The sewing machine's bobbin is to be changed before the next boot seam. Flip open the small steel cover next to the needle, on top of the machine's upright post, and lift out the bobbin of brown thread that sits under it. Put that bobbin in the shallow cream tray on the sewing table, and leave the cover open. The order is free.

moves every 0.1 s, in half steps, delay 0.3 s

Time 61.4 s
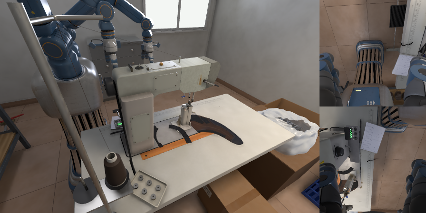C535 R443563431500600500459500591115t500428616i515570617m485570617e387462405 L482581507500600500542500409115t500572616i515429617m485429617e413493516

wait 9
R500500500500502500500
R508504503500508500500t500505500i500494500m500494500
R519508506500516500500t500511500i500488500m500488500
R527514509500526500500t500511500
R531516511500534500500t500510499i500490499m500490499
R532518510501536497500t500510499i500490499m500490499
R532518510501538497500t500511500i500489500m500489500
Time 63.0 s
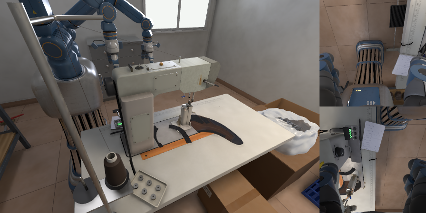C535 R446564432500600500467500594105t500435617i515563618m485563618e390462406 L482581507500600500542500409115t500572616i515429617m485429617e413494516

R531518511501538497500t500511499i500488498m500488498
R530518509502536499500t500512497i500488496m500488496
R530518509502536499500t500512495i500489495m500489495
R528518510503536496500t500506500i500495500m500495500
R525518509503536496500t500501499i500498499m500498499
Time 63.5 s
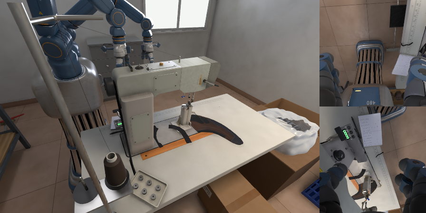C535 R455570435501600500502500600076t500449616i515548617m485548617e401464407 L482581507500600500542500409115t500572616i515429617m485429617e413493516

R524518508503538496500t500501500i500498500m500498500
R524516508503538496500t500508498i500494498m500494498
R524518508504536498500t500501499i500499499m500499499
R522518509504536498500t500501500i500499500m500499500
R522518509504536495500t500504499i500496499m500496499
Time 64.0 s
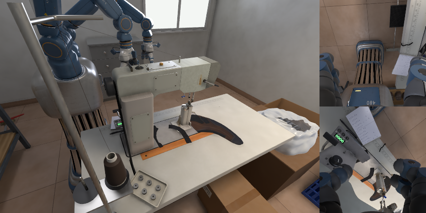C535 R462575437504600502537497593060t500457613i515540614m485540614e411467409 L482581507500600500542500409115t500572616i515429617m485429617e413493516

R522518507504536495500t500499500i500501500m500501500
R521518505504536495500t500503499i500498499m500498499
R521518505504536495500t500505498i500496499m500496499
R522518507506536495500
R519518506507536496500t500497499i500502500m500502500
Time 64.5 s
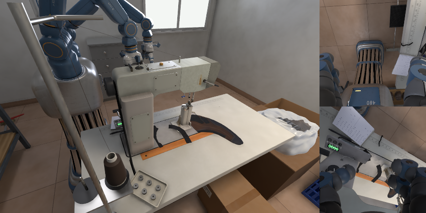C535 R469580440507600504566492575053t500461612i515537613m485537613e418469411 L482581507500600500542500409115t500572616i515429617m485429617e413493516

R519518506507536496500i500504500m500504500
R519518506506536495500t500495500
R519518506506536495500
R518518504506536495500
R520518503506536495500
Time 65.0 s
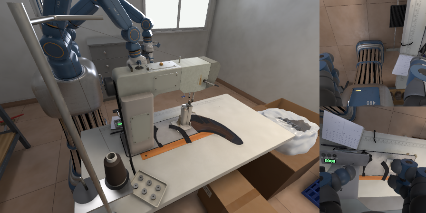C535 R475585441513599506587486547053t500461611i515537612m485537612e424472414 L482581507500600500542500409115t500572616i515429617m485429617e413493516

R518518504508534494500
R517518502507534492500
R517518502507536492500
R518520504508536494500
R519520502510536493500
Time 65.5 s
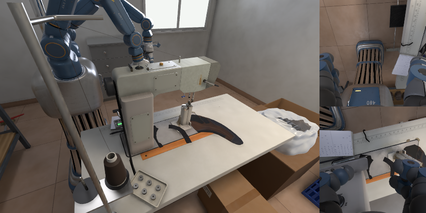C535 R480591443520598507597479514056t500460611i515539612m485539612e429474419 L482581507500600500542500409115t500572616i515429617m485429617e413493516

R518520500509534491500
R516518501509534491500
R517518502509534491500
R519520502511534490500
R518520500510534488500
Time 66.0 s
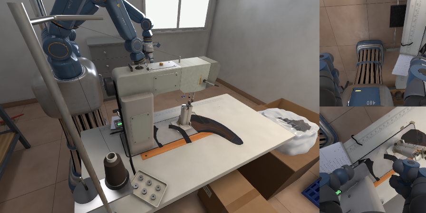C535 R485596443530595506594472479056t500460611i515539612m485539612e433476429 L482581507500600500542500409115t500572616i515429617m485429617e413494516

R517518498510532488500
R517518498510532488500
R519520497511532487500
R520522494511532486500
R520520494512532485500e517532545
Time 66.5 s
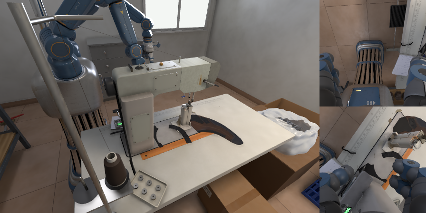C535 R490602443540591504579467448056t500460611i515539612m485539612e437481443 L482581507500600500542500409115t500572616i515429617m485429617e413494516

R520520494511530483500e517532541
R521520493511530483500e517534532
R522520491513530482500
R523518488512528480500
R523518488511526478500
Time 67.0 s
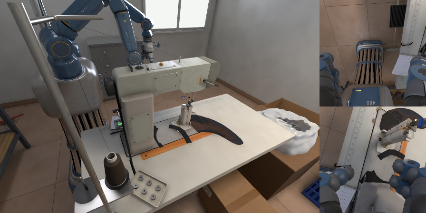C535 R496608442554584499554465423056t500460611i515539612m485539612e442488453 L482581507500600500542500409115t500572616i515429617m485429617e413493516

R523518488512526476500
R524518485511524474500
R527518482510522472500
R528516481512520471500
R527514479511518469500e523558510
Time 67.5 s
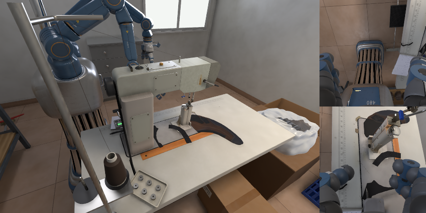C535 R503613439569572493524468409056t500460611i515539612m485539612e447499459 L482581507500600500542500409115t500572616i515429617m485429617e413494516

R528512476510518468500
R528510476508516467500
R527508475508514467500
R527506475508512467500
R528504472507512465500
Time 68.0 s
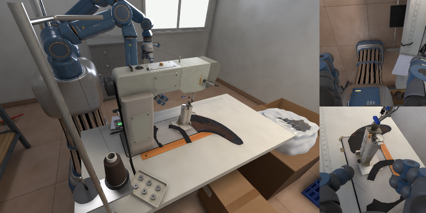C535 R511617433585551485498474403056t500460611i515539612m485539612e454514462 L482581507500600500542500409115t500572616i515429617m485429617e413493516

R528504472507512465500
R526504473507510465500
R520502478504508473500
R513500486503506480500
R508498494
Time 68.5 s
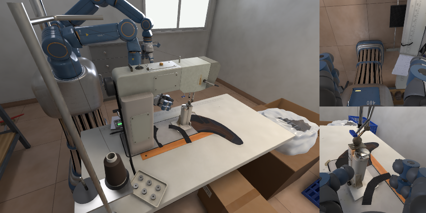C535 R519619426594523477480484403056t500460611i515539612m485539612e459531459 L482581507500600500542500409115t500572616i515429617m485429617e413493516

hold
hold
hold
R522498486502500499500e502504495
R545500474504502498500
R546506472504502500500
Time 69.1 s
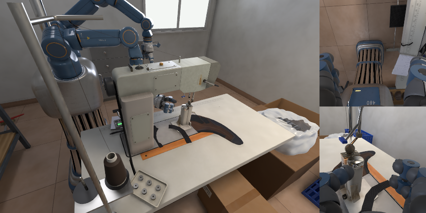C535 R522620423596512474475489404056t500460611i515539612m485539612e461539457 L482581507500600500542500409115t500572616i515429617m485429617e413494516

R536506474504500500500 L499498498
R525506483
R513508491
R505510497501500502500
R501510497500500504500
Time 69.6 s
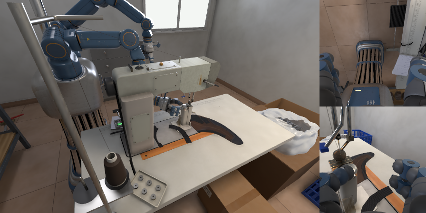C535 R531620417596512473474492404056t500460611i515539612m485539612e462541452 L482581507500600500541500409115t500572616i515429617m485429617e413494516

R496510497498498505500
R491512496497498506500
R488516495497500506500t500499500
R488516495495500507500
R486520494494498510500
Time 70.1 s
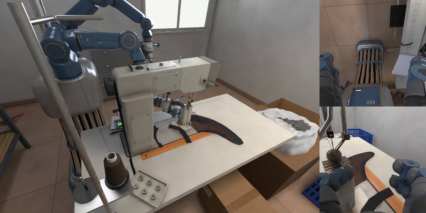C535 R533622416596514474475492403056t500460611i515539612m485539612e462542450 L482581507500600500542500409115t500572616i515429617m485429617e413494516

R484522495495498512500
R483526493493498513500
R484526495491498514500
R492524497490500512500
R503512501488500508500
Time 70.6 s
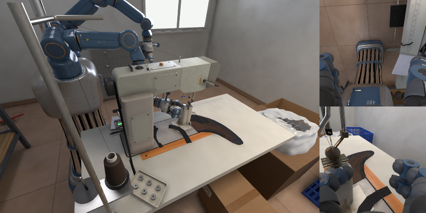C535 R532622415596516475476491403057t500459611i515539612m485539612e463542450 L482581507500600500542500409115t500572616i515429617m485429617e413494516

R501510502489500506500t500497501
R501510502491500505500t500495502
R504512503491500505500
R504508503492500502500t500495502
R505508504t500494502
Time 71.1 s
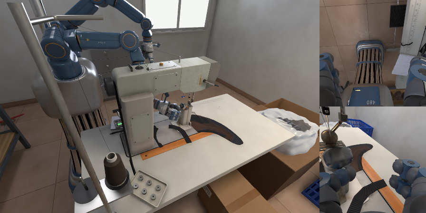C535 R529626414594521474478482404053t500463609i515539612m485539612e462543451 L482581507500600500542500409115t500572616i515429617m485429617e413494516

R505506504496500500500
R499504503
R493498499t500494501e497500508
R487494500497502499500e496496513
R485492501
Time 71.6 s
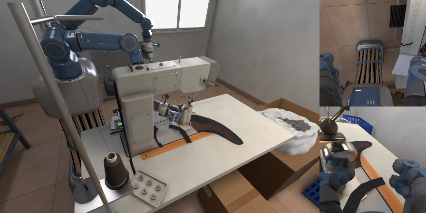C535 R529629414594522473479476405055t500461611i515539612m485539612e462545452 L482581507500600500542500409115t500572616i515429617m485429617e413494516

R489496501498500501500t500501499
R497498499t500503499
Rt500504499
hold
R498498501500498500500
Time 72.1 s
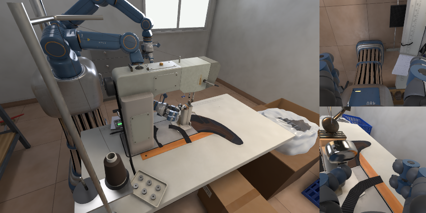C535 R526628414594521473478474406060t500456612i515539612m485539612e462545454 L482581507500600500542500409115t500572616i515429617m485429617e413493516

R493494513496492500500
R491488525492486502500
R492484531494486501500
R495484530496488500500
R504484525496488497500
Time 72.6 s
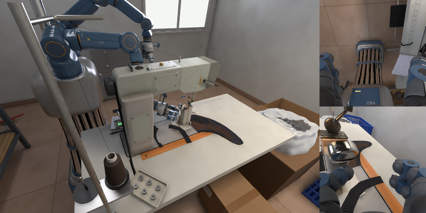C535 R526628415594521475481473406057t500459611i515539612m485539612e461545454 L482581507500600500542500409115t500572616i515429617m485429617e413493516

R513486520496488497500
R521486518496490497500
R526486516495490496500
R531492513495486496500e500514500
R535500511494482497500
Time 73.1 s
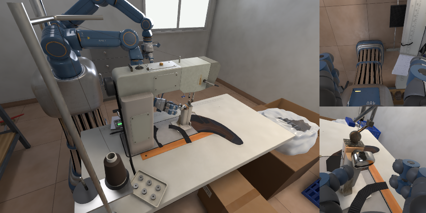C535 R526624422597520486493468406057t500459611i515539612m485539612e460542458 L482581507500600500542500409115t500572616i515429617m485429617e413493516

R536502508493480499500
R533500508493478499500t500503498i500498498m500498498
R527500509494480501500t500509497i500492497m500492497
R521498510494482501500t500512497i500488497m500488497
R514496509494486501500t500512498i500488498m500488498
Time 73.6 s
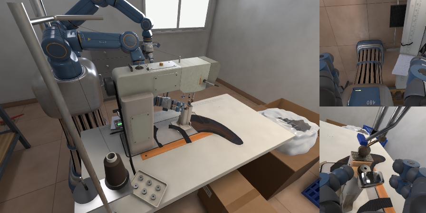C535 R535622426599517499505463407057t500459611i515539612m485539612e461545457 L482581507500600500542500409115t500572616i515429617m485429617e413493516

R505496506495490503500t500502499i500498499m500498499
R502496504t500504499i500497499m500497499
Rt500504499i500497499m500497499
Rt500505499i500496499m500496499
Rt500504499
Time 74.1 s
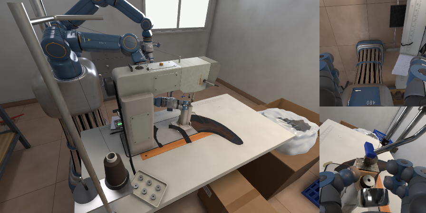C535 R540622428597519513520458412035t500471608i515528609m485528609e461547454 L482581507500600500542500409115t500572616i515429617m485429617e413493516

Rt500503499i500497499m500497499
Rt500503498i500496499m500497499
Rt500502501i500497501m500497501
Rt500501500i500500501m500500501
Rt500500502i500500501m500500501
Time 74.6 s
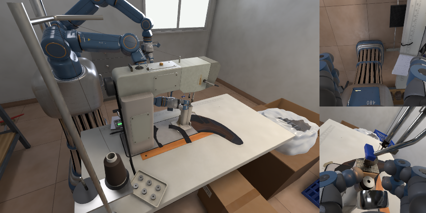C535 R540622428597519513520458412027t500475607i515525608m485525608e461547454 L482581507500600500542500409115t500572616i515429617m485429617e413493516

Rt500500501i500499500m500499500
Rt500502499i500497499m500497499
Rt500500501i500499500m500499500
Rt500502499i500498499m500498499
Rt500500501i500500501m500500501
hold
Rt500499501
R500500500
R500506500
R500512500
R501516502
R503516501
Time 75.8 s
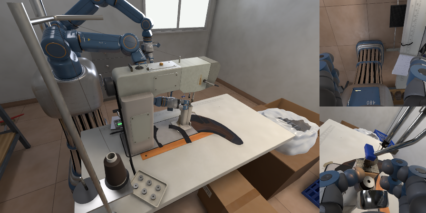C535 R540622429597519513520458412023t500477608i515522610m485522610e461547454 L482581507500600500542500409115t500572616i515429617m485429617e413493516

R505510502
R508504503
Rt500497502
hold
Rt500496503
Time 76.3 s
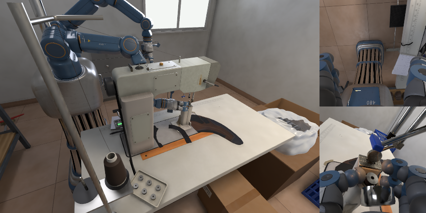C535 R540625429597518513520458412021t500478607i515522610m485522610e461550453 L482581507500600500542500409115t500572616i515429617m485429617e413493516

hold
Ri500497500
Rt500497502i500495500
Ri500495500
Ri500494500
Rt500498502i500499500m500499500
Rt500500501i500499499m500498499
Rt500502500i500498498m500496498
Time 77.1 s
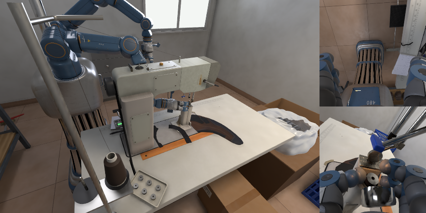C535 R541625429597519514520458412019t500479606i515518610m485522610e461550453 L482581507500600500542500409115t500572616i515429617m485429617e413493516

Rt500504499i500496497m500494497
Rt500503499
Rt500503499i500497498
Rt500503499m500496498
R502502499497502499500i500498499m500496498
R502502499496502500500e497506511
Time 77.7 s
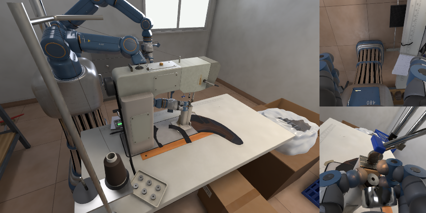C535 R541625429597519514521458412013t500481605i515514608m485520608e461550453 L482581507500600500542500409115t500572616i515429617m485429617e413493516

R502502499496500500500
R502500499495500498500m501496498
R499500498
R499498498
R499496498
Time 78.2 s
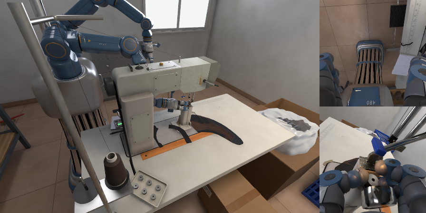C535 R541625429597519513520456413010t500483604i515512606m484519608e461550454 L482581507500600500542500409115t500572616i515429617m485429617e413493516

R501494497t500502500m501496499
R500488496501502497500
R501484493501504493500i500499500
R503480492500508487500t500503499m501495498
R502478490500510482500
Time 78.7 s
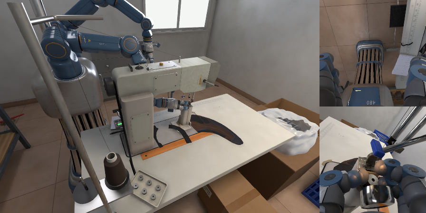C535 R541624429597518513520454413010t500483605i515512606m484518608e461550455 L482581507500600500542500409115t500572616i515429617m485429617e413493516

R501476488500512482500i500499500
R501476488500514482500i500499500m502494497
R500476491494518480500
R496478493488524481500i500499500
R495486498490530489500t500503499
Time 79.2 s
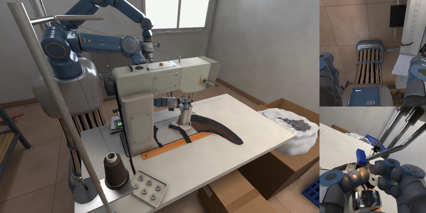C535 R542619426600506505508453412008t500484605i515511606m484518609e461550455 L482581507500600500542500409115t500572616i515429617m485429617e413493516

R491496505496532500500
R486500507500530509500t500503498i500499500e492478531
R483502507503526514500t500504498
R480500506506518515500
R479500507508510512500
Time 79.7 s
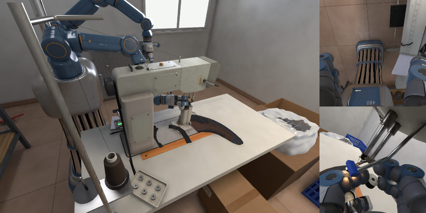C535 R541615425598495482482447417008t500484606i515510606m484518609e460549459 L482581507500600500542500409115t500572616i515429617m485429617e413493516

R474500511509504509500
R468500517512504510500i500499500m503493496
R456500523519506510500
R449502531522506511500
R465500520515502508500
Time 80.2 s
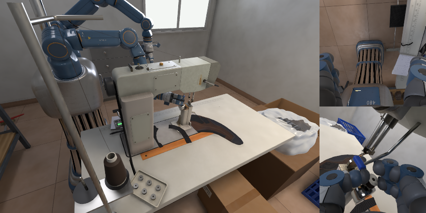C535 R535615428594508468476449417007t500484606i515509606m483518609e458540464 L482581507500600500542500409115t500572616i515429617m485429617e413493516

R488500506505500502500
hold
hold
R500498500
hold
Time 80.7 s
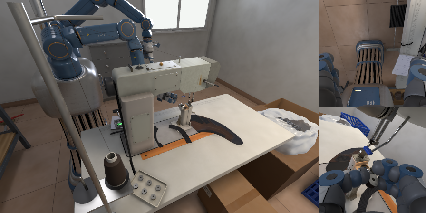C535 R526615433592519467476459412006t500484606i515509606m484518609e457532466 L482581507500600500542500409115t500572616i515429617m485429617e413493516

hold
R499498498
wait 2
R500498500
hold
R490492503501504502500
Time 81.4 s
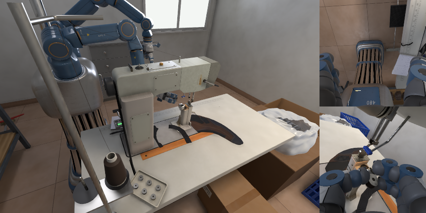C535 R526615433592519466476459412006t500484606i515509606m484518609e457532466 L482581507500600500542500409115t500572616i515429617m485429617e413493516

R471482508500510504500
R451466519497518508500m504493496
R436446524497524513500
R432432526502526517500
R435424522505526518500
R442420519507522517500
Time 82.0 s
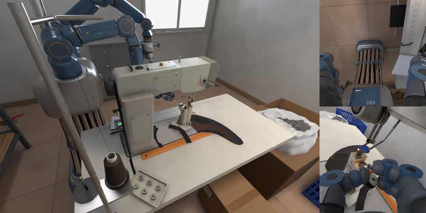C535 R520611435589522459471457414006t500484606i515509606m484518609e454525469 L482581507500600500542500409115t500572616i515429617m485429617e413493516

R448416513509520518500
R455412510512516519500
R460408505512514519500
R462404497514510518500
R465402489515508517500
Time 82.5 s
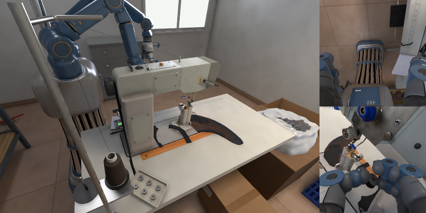C535 R504591441574537443460456419006t500484606i515509606m484518610e441496468 L482581507500600500542500409115t500572616i515429617m485429617e413494516

R468402481515506517500
R468404474515502515500
R466408466515500512500
R465414458515498512500
R460422449513498511500
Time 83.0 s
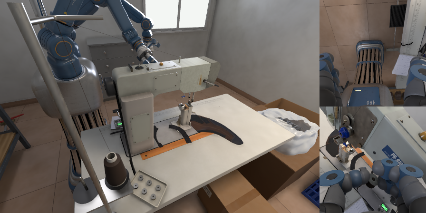C535 R494565439561556444461460417006t500484606i515509606m484518610e423471446 L482581507500600500542500409115t500572616i515429617m485429617e413494516

R459430442512496510500
R456438437509494509500
R452448430508496507500
R449458423507496505500
R447466419505496504500e422550394
